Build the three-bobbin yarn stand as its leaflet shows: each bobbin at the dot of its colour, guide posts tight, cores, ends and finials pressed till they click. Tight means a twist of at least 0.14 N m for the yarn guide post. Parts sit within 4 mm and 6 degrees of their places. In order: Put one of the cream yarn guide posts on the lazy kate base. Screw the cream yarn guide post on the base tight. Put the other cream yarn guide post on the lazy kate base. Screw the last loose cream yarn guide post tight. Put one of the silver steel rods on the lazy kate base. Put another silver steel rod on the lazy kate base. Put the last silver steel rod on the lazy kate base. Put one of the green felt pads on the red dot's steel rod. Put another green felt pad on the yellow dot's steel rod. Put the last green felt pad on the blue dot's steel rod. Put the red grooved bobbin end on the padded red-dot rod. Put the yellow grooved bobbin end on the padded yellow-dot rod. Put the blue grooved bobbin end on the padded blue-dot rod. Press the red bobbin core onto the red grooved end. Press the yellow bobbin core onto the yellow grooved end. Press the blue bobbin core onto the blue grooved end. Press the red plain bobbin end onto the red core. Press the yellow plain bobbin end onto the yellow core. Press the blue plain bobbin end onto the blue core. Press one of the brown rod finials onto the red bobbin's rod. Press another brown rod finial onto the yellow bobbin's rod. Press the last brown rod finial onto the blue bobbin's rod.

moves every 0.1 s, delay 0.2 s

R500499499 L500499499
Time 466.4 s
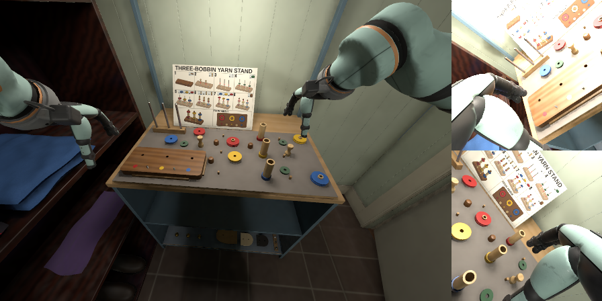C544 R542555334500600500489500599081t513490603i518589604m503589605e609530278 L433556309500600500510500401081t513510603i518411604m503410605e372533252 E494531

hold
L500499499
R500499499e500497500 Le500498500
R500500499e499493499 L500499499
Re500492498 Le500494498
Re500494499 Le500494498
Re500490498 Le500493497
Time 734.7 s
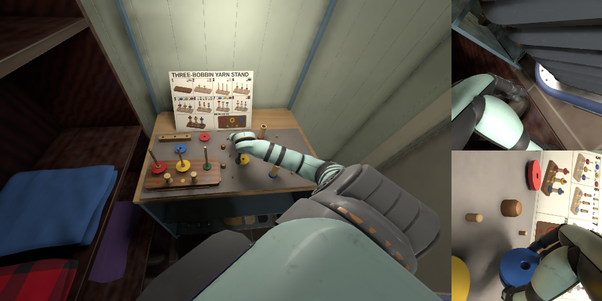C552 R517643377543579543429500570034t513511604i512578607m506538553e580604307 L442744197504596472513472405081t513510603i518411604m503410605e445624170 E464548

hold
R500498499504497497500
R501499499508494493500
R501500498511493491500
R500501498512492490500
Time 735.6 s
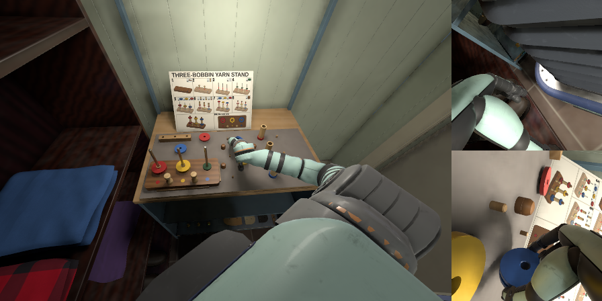C552 R518644377548560564420500560034t513511604i512578607m506538553e582604305 L442744197504596472513472405081t513510603i518411604m503410605e445624170 E464548

hold
hold
R500498499500501500500t500508500i501494501
R500498499500502500500t500503500i500498500
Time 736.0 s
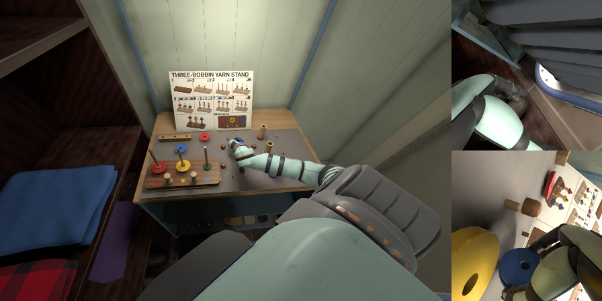C552 R518645377548556568418500557034t513511604i512578607m506538553e582604305 L442744197504596472513472405081t513510603i518411604m503410605e445624170 E464548

R500498500500502500500t500499500i500501500
R499498500t500499500
R499498500500501500500t500498500i500501500
R500498499500502500500t500498500i500501500
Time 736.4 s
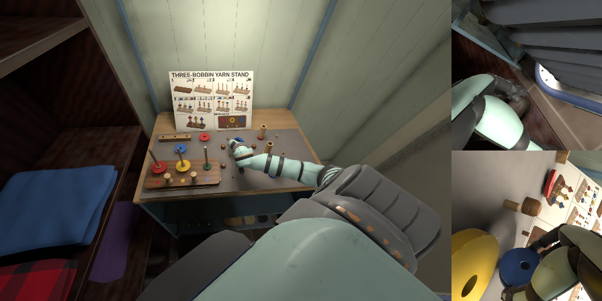C552 R518645377549556567419500559037t513509604i513580606m506538553e581605305 L442744197504596472513472405081t513510603i518411604m503410605e445624170 E464548

R500496499500501500500t500493500i500504499m500500502
R499491499500499500500t500485500i500506499m500499505
R500482499500497500500i500506498m500498506
R501474500499497500500t500490499m500499506
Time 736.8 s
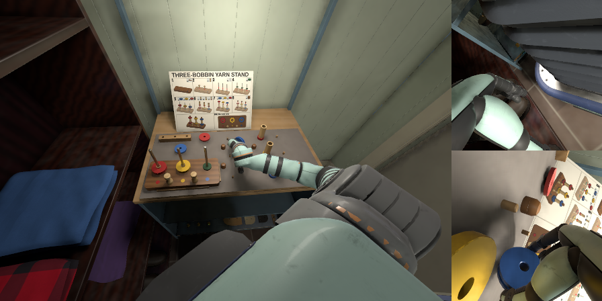C552 R518643377550556566420500560046t513502605i513584606m506537555e581605305 L442744197504596472513472405081t513510603i518411604m503410605e445624170 E464548

R501470501496498503500i500504499m500500505
R501472502492500506500e509482511
R501481503488500508500i500502499e508482511
R501489503486500510500i500499500e508484509
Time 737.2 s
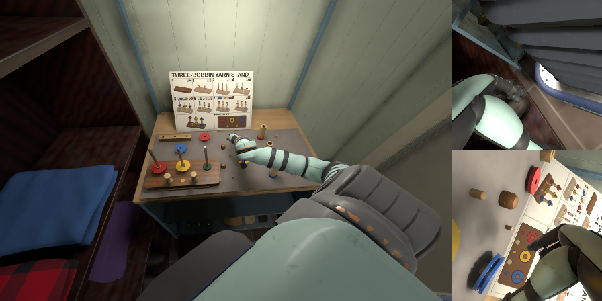C552 R518633377546560565418500557057t513492604i513587605m506536561e585598308 L442744197504596472513472405081t513510603i518411604m503410605e445624170 E464548

R502494503485501511500
R502496503485501510500
R502497504485500510500
R502498504485500511500
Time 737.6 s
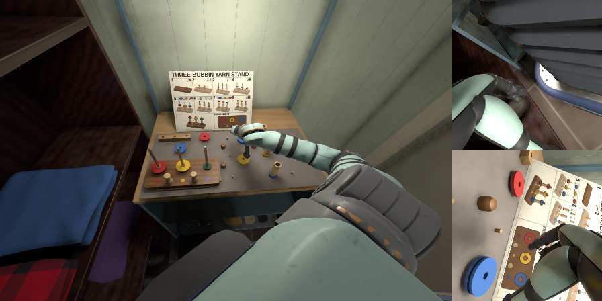C552 R519629378534581548419500558057t513492604i513586604m506536562e588591312 L442743197504596472513472405081t513510603i518411604m503410605e445624170 E464548

R502498503485501511500
R502498503485501510500
R502498504486500510500
R502498504486500511500
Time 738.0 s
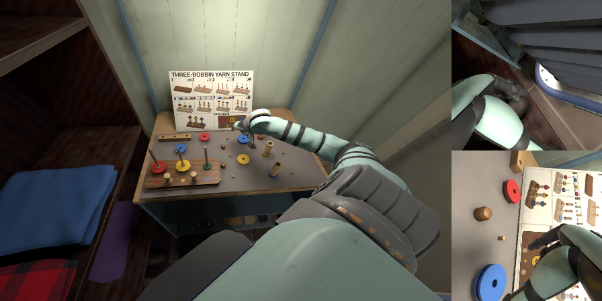C552 R519630379520594527419500559057t513492604i513586604m506536562e590585314 L442743197504596472513472405081t513510603i518411604m503410605e444624170 E464548

R503499503485500511500
R503499503485500510500
R502499504486501510500
R501499504486501511500
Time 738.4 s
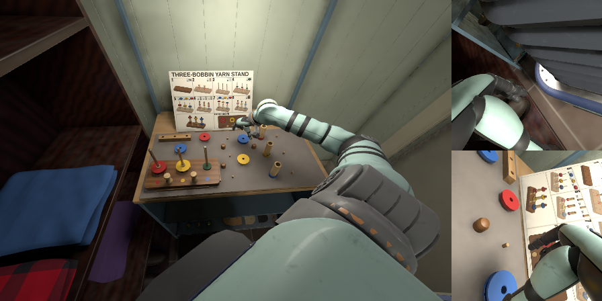C552 R520630380504600505419500559057t513492604i513586604m506536562e591581316 L442743197504596472513472405081t513510603i518411604m503410605e444624170 E464548

R502499503485500511500
R502499503486500510500
R502500503486501510500
R502500503486501510500
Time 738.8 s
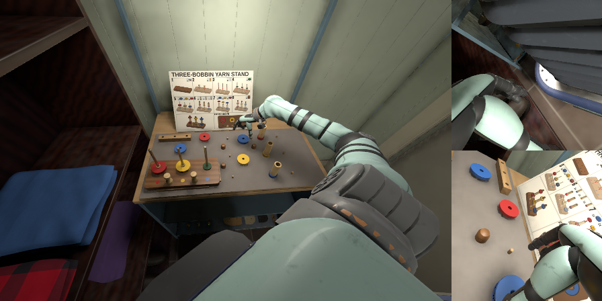C552 R521630382489598486419500559057t513492604i513586604m506536562e588582318 L442743197504596472513472405081t513510603i518411604m503410605e444624170 E464548

R502500503486500511500
R501500503486500511500
R502500503486501510500
R502500502487501509500
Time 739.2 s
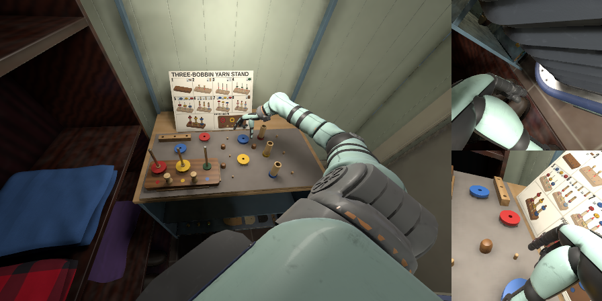C552 R521631383471588462420499560057t513492604i513586604m506536562e582585321 L442743197504596472513472405081t513510603i518411604m503410605e444624170 E464548

R500499500492500506500
hold
R500498499
R500498499
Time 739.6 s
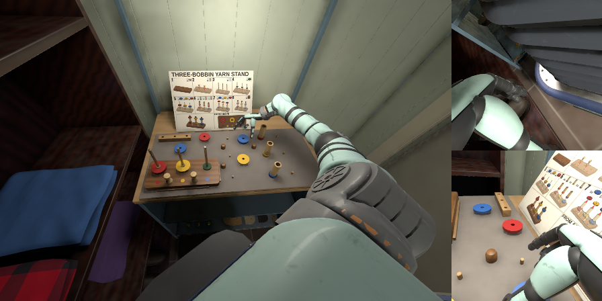C552 R521631383463579452420499560057t513492604i513586604m506536562e578587323 L442743197504596472513472405081t513510603i518411604m503410605e444624169 E464548

R500499499500501500500t500503501i500497501
R501501500501508499500
R502504502503515497500
R504505502504517496500
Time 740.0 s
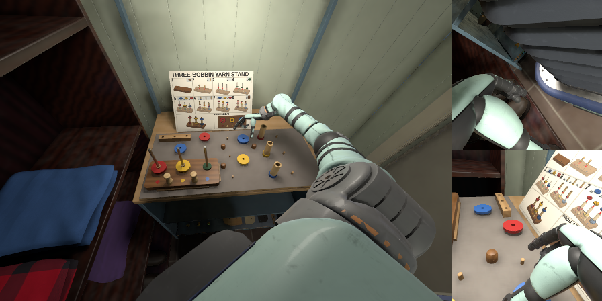C552 R522631383462580453422500562055t513493604i513585605m506536562e579587322 L442743197504596472513472405081t513510603i518411604m503410605e445624170 E464548

R504505502504518497500
R503506502503518497500
R503506502503518496500
R503507502503518496500
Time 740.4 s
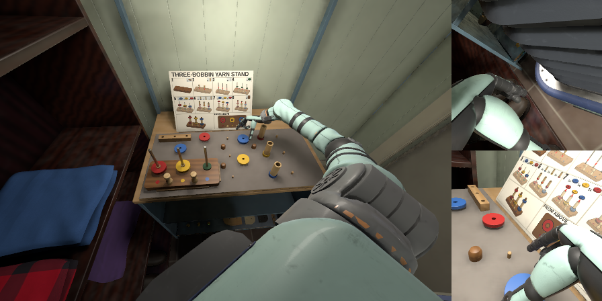C552 R523635385456584468441500581053t513495605i513583605m506536562e587587316 L442743197504596472513472405081t513510603i518411604m503410605e444624170 E464548

R503508502502517496500
R502513502502514496500
R501519501501510497500
R500519500501506499500
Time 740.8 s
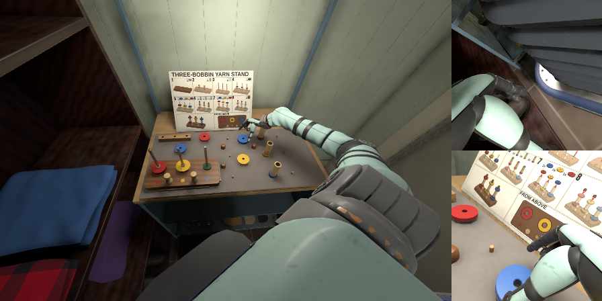C552 R525639387455588483464500593053t513495605i513583605m506536562e591585313 L442743197504596472513472405081t513510603i518411604m503410605e444624170 E464548

R500515500
R500508499
hold
hold
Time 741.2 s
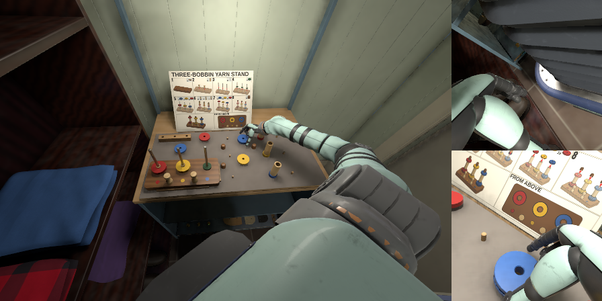C552 R525647388455588487471499596053t513495605i513583605m506536562e590588312 L442743197504596472513472405081t513510603i518411604m503410605e444624170 E464548

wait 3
R499498500
hold
hold
Rt500501500i500498500
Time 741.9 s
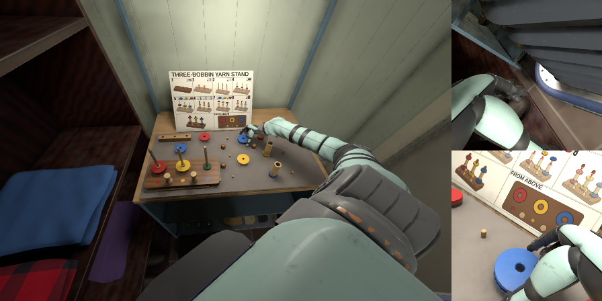C552 R525647388455588487471499596053t513495605i513583605m506536562e590588312 L442743197504596472513472405081t513510603i518411604m503410605e444624170 E464548

Rt500503500i500495500
Rt500503500
Rt500503500i500496500
Rt500503500i500496500
Rt500503500i500496500
Rt500503500i500496500
Ri500496500
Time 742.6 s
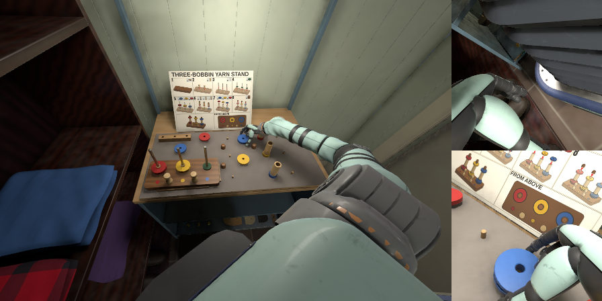C552 R525647388455588487471499596043t513500605i513575606m506536562e590588312 L442743197504596472513472405081t513510603i518411604m503410605e444624170 E464548

Rt500502500i500496500
Rt500502500i500496500
Ri500496500
Rt500499500i500499500
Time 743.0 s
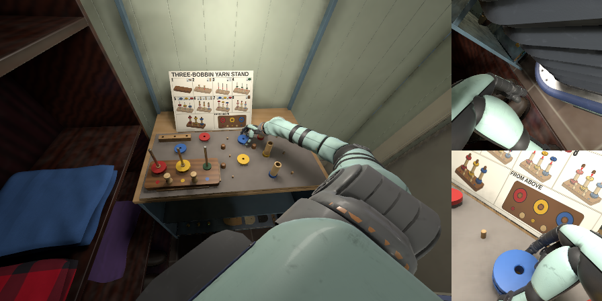C552 R525647388455588487471499596039t513502605i513571605m506536562e590588312 L442743197504596472513472405081t513510603i518411604m503410605e444624170 E464548

Rt500503500i500496500
Rt500508500i500492499m500500498
Rt500511500i500490499m500500497
hold
Rt500512500i501489499m500500497
hold
